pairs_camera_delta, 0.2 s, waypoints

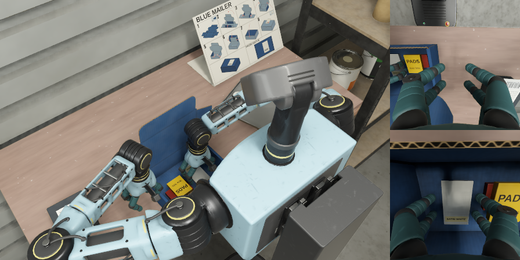R 8 146 1394, 0 63 78, -77 50 -41, 70, tips 19 -42 131, 19 44 131, -19 41 131, -19 -44 131. L -154 204 1181, 0 63 78, -78 48 -39, 36, tips 19 26 131, 19 -26 131, -19 -26 131, -19 26 131. Base. Camera 1193, 0 -63 -78

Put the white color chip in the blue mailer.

R: position x=+0 y=-20 z=-24 rotation rx=+0.1 ry=+0.1 rz=+0.0 grip=-21 thumb thumb_x=+0 thumb_y=+9 thumb_z=+0 index index_x=+0 index_y=-16 index_z=+0 middle middle_x=+0 middle_y=-14 middle_z=+0 ring ring_x=+0 ring_y=+15 ring_z=+0 | L: position x=+0 y=+0 z=+0 rotation rx=+0.0 ry=-0.1 rz=+0.0 grip=-1 thumb thumb_x=+0 thumb_y=+0 thumb_z=+1 index index_x=+0 index_y=+0 index_z=+0 middle middle_x=+0 middle_y=+0 middle_z=+0 ring ring_x=+0 ring_y=+0 ring_z=+0 | base forward=+0 left=+0 turn_left=+0.0
